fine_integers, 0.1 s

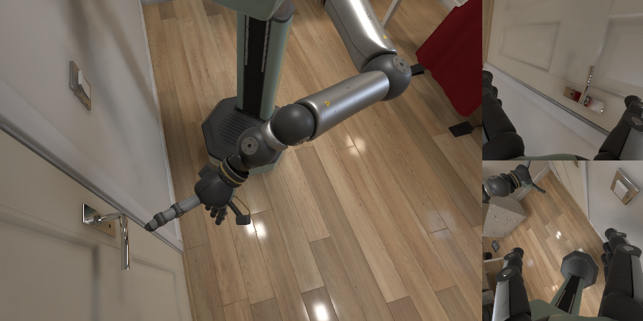R 426 -42 1271, 39 38 -84, 27 -92 -29, 126, tips 0 -75 145, 23 74 147, 0 74 147, -23 74 147. L 775 251 1018, 74 -33 -59, 53 -25 81, 126, tips 0 102 125, 23 -102 129, 0 -102 129, -23 -102 129. Camera 836 420 1590, -40 -21 -89, -49 87 1
42582,-4240,127118,-27026,-2835,-6334,12610,0,-7529,14510,2303,7361,14675,0,7361,14675,-2303,7361,14675,77489,25092,101766,19126,12273,6371,12610,0,10206,12511,2303,-10161,12901,0,-10161,12901,-2303,-10161,12901

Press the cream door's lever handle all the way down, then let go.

42602,-4198,127066,-27023,-2830,-6351,12610,0,-7528,14510,2303,7360,14675,0,7360,14675,-2303,7360,14675,74508,27110,102356,19154,12250,6300,12610,0,10233,12483,2303,-10266,12895,0,-10266,12895,-2303,-10266,12895
